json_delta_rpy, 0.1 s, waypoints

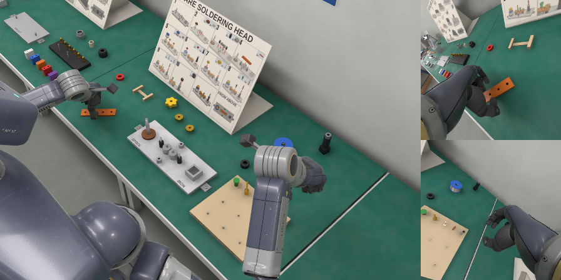R 478 -395 192, 0 0 -100, 97 -26 0, 30, tips 15 24 124, 24 69 125, 6 69 125, -10 40 66, -22 39 59. L 552 319 15, 0 0 -100, -84 -55 0, 24, tips 16 -19 106, 16 -74 107, 6 -43 74, -10 -40 66, -22 -39 60. Base. Camera -175 -587 1097, 56 37 -74, 54 -84 0

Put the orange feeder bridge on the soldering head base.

{"right": {"position": {"x": 0.2, "y": 0.3, "z": -0.6}, "rotation": {"roll": -0.2, "pitch": 0.0, "yaw": -0.1}, "grip": 0.32, "thumb": {"thumb_x": -0.8, "thumb_y": 0.0, "thumb_z": 0.0}, "index": {"index_x": 0.3, "index_y": 0.6, "index_z": 0.0}, "middle": {"middle_x": 0.0, "middle_y": 0.5, "middle_z": 0.0}, "ring": {"ring_x": 0.0, "ring_y": -0.9, "ring_z": -0.4}, "little": {"little_x": 0.2, "little_y": 0.0, "little_z": 0.0}}, "left": {"position": {"x": -0.4, "y": -0.4, "z": -10.5}, "rotation": {"roll": -0.1, "pitch": 0.1, "yaw": -0.8}, "thumb": {"thumb_x": 0.1, "thumb_y": -0.7, "thumb_z": 0.1}, "index": {"index_x": 0.0, "index_y": -0.2, "index_z": 0.1}, "middle": {"middle_x": 0.0, "middle_y": 0.0, "middle_z": -0.7}, "ring": {"ring_x": -0.1, "ring_y": 0.0, "ring_z": -0.1}, "little": {"little_x": 0.9, "little_y": 0.3, "little_z": -0.9}}, "base": {"forward": 0.5, "left": -0.7, "turn_left": 0.0}}
